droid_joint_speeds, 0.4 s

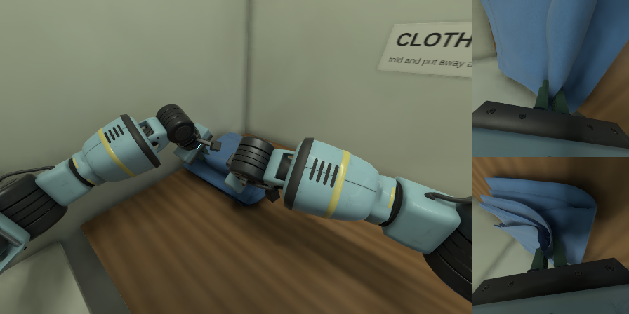R joints 122 2 -87 78 -133 68 11, 658 113 61, 67 25 -70, -73 38 -56, 11. L joints 109 38 -63 84 53 -76 -73, 725 252 57, 59 -4 -81, -74 38 -56, 9. Torso joints 276. Base. Head 14 33. Camera 240 21 397, 81 20 -54, 24 -97 0

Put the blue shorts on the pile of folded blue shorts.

[0.00, 0.02, -0.01, 0.10, -0.03, 0.05, 0.07, 0.94, -0.02, 0.03, 0.00, 0.09, -0.01, -0.02, 0.05, 0.95, 0.000, 0.000, 0.000, 0.000, 0.00, 0.00]
